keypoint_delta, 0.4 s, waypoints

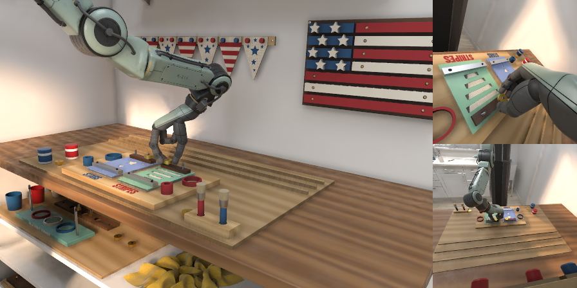R -131 315 1076, -3 100 2, -98 -3 21, 20, tips 20 37 149, 31 76 150, 8 75 150, -13 49 79. Base. Camera 380, 0 24 97, 100 -2 0

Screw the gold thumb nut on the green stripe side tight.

R500500500482500503516501496t501512496i498493498m500495498r500500496 B500500500
